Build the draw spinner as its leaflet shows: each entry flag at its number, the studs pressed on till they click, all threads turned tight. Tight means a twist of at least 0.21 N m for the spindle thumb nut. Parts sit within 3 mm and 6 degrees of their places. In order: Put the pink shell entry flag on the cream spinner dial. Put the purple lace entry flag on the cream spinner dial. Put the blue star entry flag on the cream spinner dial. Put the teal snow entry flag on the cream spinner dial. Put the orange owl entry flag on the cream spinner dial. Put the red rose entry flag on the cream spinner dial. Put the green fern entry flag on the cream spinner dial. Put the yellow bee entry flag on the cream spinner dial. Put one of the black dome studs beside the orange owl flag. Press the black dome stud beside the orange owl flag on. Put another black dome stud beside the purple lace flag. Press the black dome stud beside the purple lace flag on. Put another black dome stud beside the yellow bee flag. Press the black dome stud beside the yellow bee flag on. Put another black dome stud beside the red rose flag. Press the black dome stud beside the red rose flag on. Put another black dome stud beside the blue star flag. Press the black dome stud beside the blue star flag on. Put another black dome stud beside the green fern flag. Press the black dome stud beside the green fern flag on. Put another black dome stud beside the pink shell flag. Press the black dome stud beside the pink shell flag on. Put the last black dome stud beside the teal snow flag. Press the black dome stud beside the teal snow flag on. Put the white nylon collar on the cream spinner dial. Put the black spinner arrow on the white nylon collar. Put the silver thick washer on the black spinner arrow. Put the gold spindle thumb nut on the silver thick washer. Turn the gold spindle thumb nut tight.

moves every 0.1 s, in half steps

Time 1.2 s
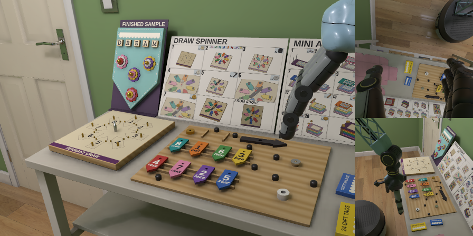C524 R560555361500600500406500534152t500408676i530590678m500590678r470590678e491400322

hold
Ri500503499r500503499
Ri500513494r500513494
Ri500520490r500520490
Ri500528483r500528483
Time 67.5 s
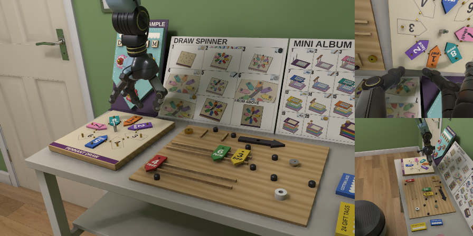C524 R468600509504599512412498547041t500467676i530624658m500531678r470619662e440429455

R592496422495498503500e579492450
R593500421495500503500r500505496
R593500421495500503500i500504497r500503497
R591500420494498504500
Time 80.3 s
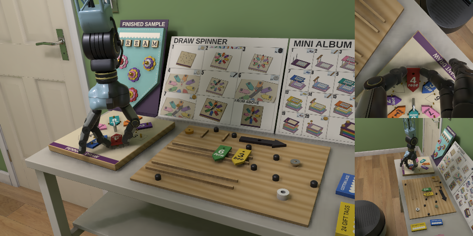C524 R445611472499600493402498482030t500471675i530595676m500524678r470600675e440428454

R500500500
hold
hold
R499502502496500499500
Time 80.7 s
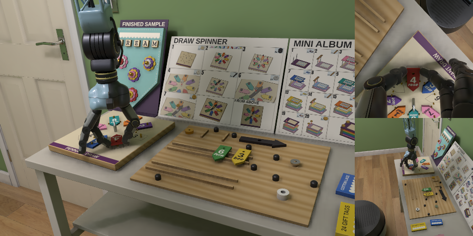C524 R445611472499600493402498482030t500471675i530595676m500524678r470600675e440428454

R499502502494500498500t500504499m500494498r500499500
Rt500501500m500498500
R499502502498500499500t500499500m500501500r500501500
R500502500r500501500
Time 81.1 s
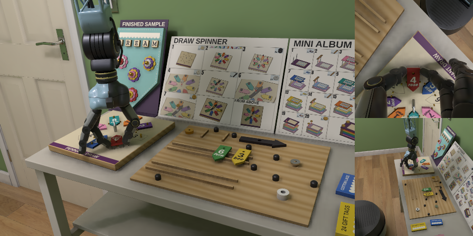C524 R445612472500600490402498482031t500471676i530595676m500525678r470599675e439429455

Rt500499500m500501500
Rt500498500
Rt500496500m500503500
Rt500495500
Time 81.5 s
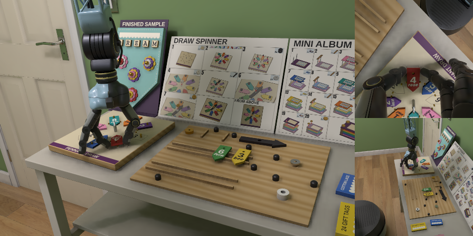C524 R445612472500600490402498482034t500469675i530595676m500527678r470600675e438429456

Rt500495500
hold
hold
R500500500
R500496500
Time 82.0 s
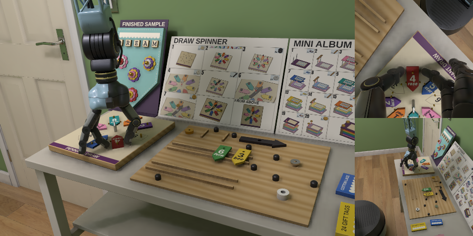C524 R445612472500600490402498482040t500466675i530595676m500529678r470600675e438429456

R500488500
R503474499t500501501i500512494m500502500r500510494
R512454495501506503500t500502501i500519489r500517489
R526440492503516503500i500519489r500518488
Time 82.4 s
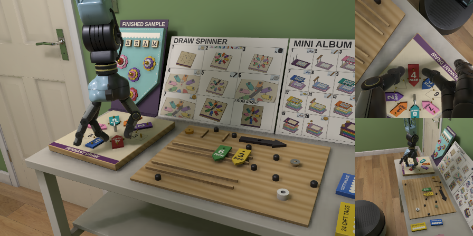C524 R446604472499600491401497486041t500466676i530609669m500530678r470612667e440424453

R559446481505536504500i500516489r500512491
R583462472509552505500i500511491r500509493
R589480472511554506500r500506495
R578494473510546503500i500505496r500504496
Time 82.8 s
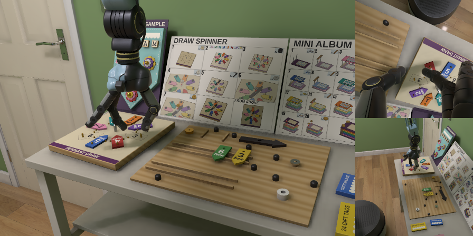C524 R463597467494600499402494521041t500467676i530618663m500531678r470623659e456416440

R554500482508532502500i500503497
R531500489504520501500r500502498
R516500495502510501500i500505496
Ri500503497r500503497
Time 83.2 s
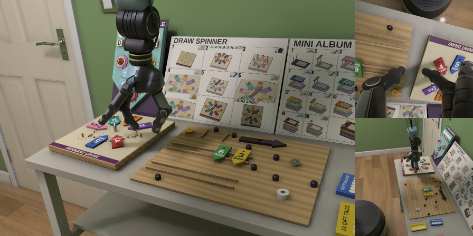C524 R469598465493600502406493533041t500467676i530619662m500531678r470621660e464417433

Rr500505496
Ri500505496
Rt500499500i500506495m500501500
Rt500491503i500505495m500509503
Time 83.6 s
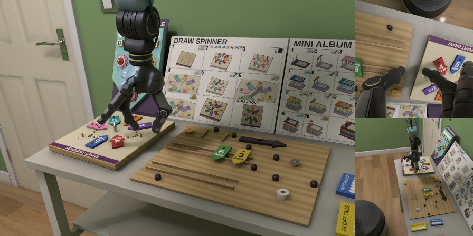C524 R469598465493600502406493533042t500466676i530621661m500531678r470625656e464417433

Rt500472506i500505495m500528505
Rt500454503i500505496m500546502r500499501
Rt500451497i500503497m500548497
Ri500505496m500533495
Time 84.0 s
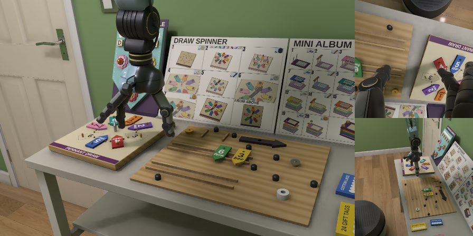C524 R469598465493600502406493533137t500421680i530622659m500581681r470625657e464417433

Rt500480495i500502498m500516496
hold
hold
R505500497t500500499m500499499
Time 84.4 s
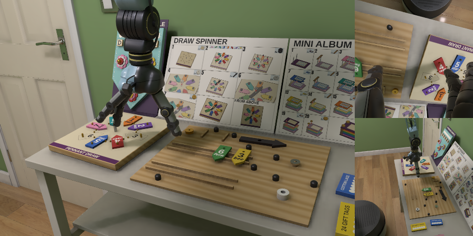C524 R469598465493600502406493533152t500408677i530624657m500590678r470625657e464417433

R511500497t500504499m500495499
R521502494500502500500t500508499m500492499
R530502491t500509499m500491500
R540504488501504503500t500510499m500491500
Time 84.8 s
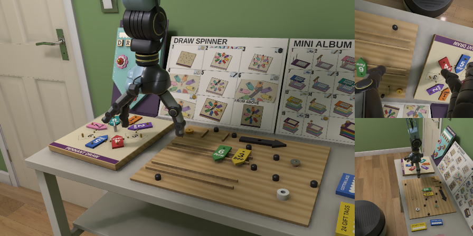C524 R474598464493600502406493534139t500417676i530624657m500580678r470625657e467417431

R549504486t500509500m500490500
R560506484501504503500t500508500m500489500
R567506482t500507500m500489500e539516462
R572506479501504503500t500506500m500489500e537518464
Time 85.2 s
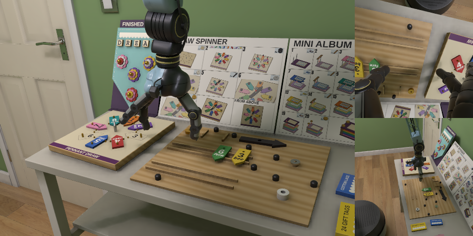C524 R487599460491600503407491536116t500427676i530624657m500567678r470625657e475421422

R574506480501506503500t500507500m500489500e541522457
R574506480502506501500t500507500m500489500e543524453
R574506480502506501500t500508499m500489500
R574506480t500509500m500488500
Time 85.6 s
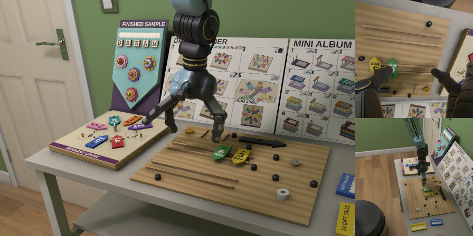C524 R501600457490599504409489540098t500434676i530624657m500555678r470625657e484425413

R574508480499506502500t500509500m500488495
R573508482501506503500t500509500m500488490
R571510481501506503500t500509500m500489486
R569514480502504501500t500509500m500490487
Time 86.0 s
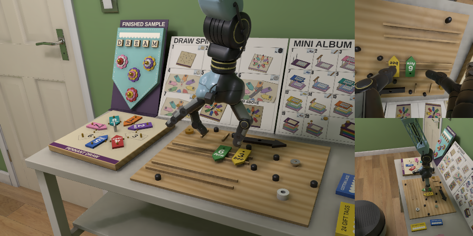C524 R519603452488599505411487544069t500445676i530624657m500537666r470625657e491432404

R565518481502504501500t500509498m500496492
R555524484502504501500t500510493m500497497
R546528488t500511488m500498499
R532530491500502500500t500511484
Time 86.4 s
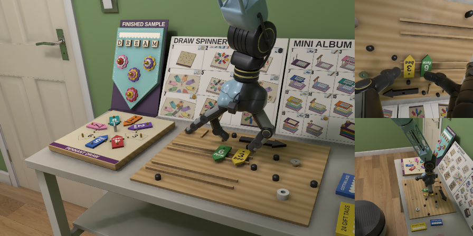C524 R530607449487599506412486546053t500456670i530624657m500533660r470625657e496441398

R518528497500502500500t500510488
R509522499t500505498i500499501m500497499r500499501
R503514499t500499505i500494505m500494498r500495504
R500506500t500496502i500501500m500499500r500500499
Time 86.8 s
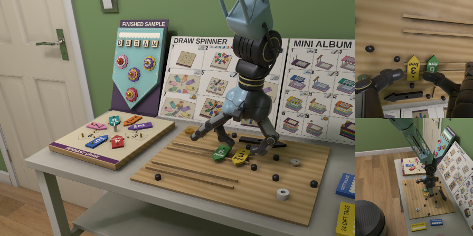C524 R532612449487599506413486546041t500464662i530622660m500528659r470622660e497447397

Rt500501497m500502501r500502499
Rt500504495m500503501
Rt500501499i500501500m500499500r500501500
Rt500499499i500501500m500501500r500501500
